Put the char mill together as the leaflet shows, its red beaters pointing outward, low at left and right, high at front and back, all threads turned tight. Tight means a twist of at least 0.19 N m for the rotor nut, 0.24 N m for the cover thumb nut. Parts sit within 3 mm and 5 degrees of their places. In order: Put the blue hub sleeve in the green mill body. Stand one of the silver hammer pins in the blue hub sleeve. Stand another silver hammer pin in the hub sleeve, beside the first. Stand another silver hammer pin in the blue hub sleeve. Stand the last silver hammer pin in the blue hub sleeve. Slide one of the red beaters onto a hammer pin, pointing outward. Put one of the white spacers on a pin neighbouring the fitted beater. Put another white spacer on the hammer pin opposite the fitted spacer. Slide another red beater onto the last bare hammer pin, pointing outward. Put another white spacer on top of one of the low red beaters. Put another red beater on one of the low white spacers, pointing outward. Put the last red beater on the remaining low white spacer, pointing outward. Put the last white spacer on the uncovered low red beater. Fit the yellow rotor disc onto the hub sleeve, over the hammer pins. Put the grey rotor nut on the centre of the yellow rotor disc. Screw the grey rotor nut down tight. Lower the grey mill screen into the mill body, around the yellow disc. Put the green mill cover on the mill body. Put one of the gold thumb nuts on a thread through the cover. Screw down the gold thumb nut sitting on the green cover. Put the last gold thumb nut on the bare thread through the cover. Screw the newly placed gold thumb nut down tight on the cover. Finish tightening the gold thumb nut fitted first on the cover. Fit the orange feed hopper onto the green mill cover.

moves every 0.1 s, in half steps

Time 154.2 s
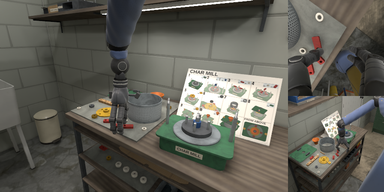C520 R475593406498599490486490402069t500453674i515545676m485544675e498453323

Rt500512484i500488484m500488485
Rt500510490i500490491m500489492
Ri500490495m500490496
Ri500497499m500498499
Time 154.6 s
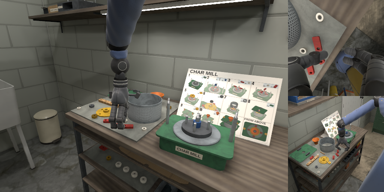C520 R475592406498599490486490402040t500468659i515530661m485529661e498453323

Rt500502500i500496500m500497500
Rt500503500i500497500
Rt500494504i500498499m500497499
Rt500503500
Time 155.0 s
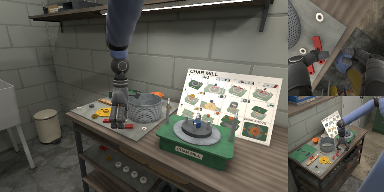C520 R475592406498599490486490402035t500469659i515527660m485527660e498453323

R497494501i500499500m500499500
R497492501
R498492504500498500500
R499490506503498499500
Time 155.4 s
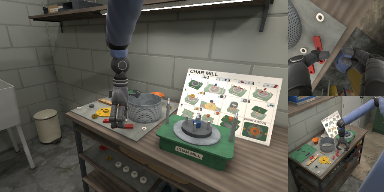C520 R475592406498599490486490401031t500472659i515526660m485526660e498453323

R500488509504498500500
R502488510507496499500
R504488513510494498500
R505488516510494498500
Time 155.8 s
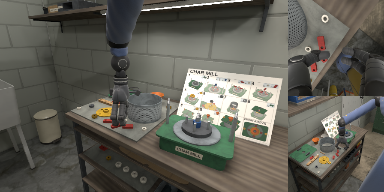C520 R476590408499600495489495401031t500472658i515526660m485526660e499452320

R504488520508494497500
R505490522507494499500
R506490523504492500500
R506490523503492499500
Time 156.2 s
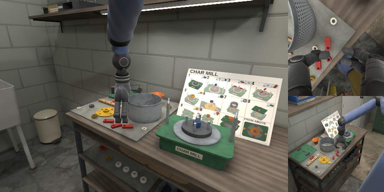C520 R478588413500600500494500400031t500472658i515526660m485526660e499452320

R505490522500494500500e496494521
R504490520500494500500
R504492518501494498500
R502496514501496498500
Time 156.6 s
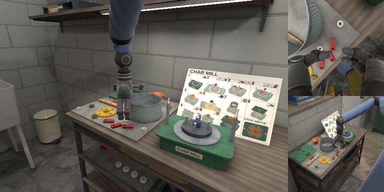C520 R479587418500600500499500400031t500472658i515526660m485526660e498450324

R501496512500496500500
R501496512500496500500
R500498509
R500500504
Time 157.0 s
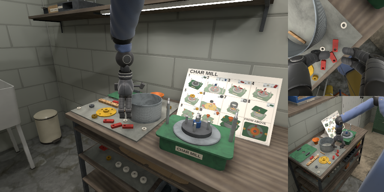C520 R480587420500600500501500400031t500472658i515526660m485526660e497450326

hold
R497498501
R496498500
hold
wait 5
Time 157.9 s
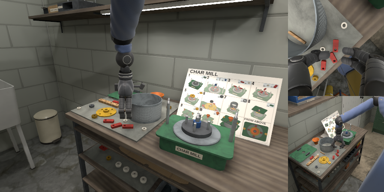C520 R480587420500600500501500400031t500472658i515526660m485526660e497450326

R497520501
R496544500
R496552498
R498544499
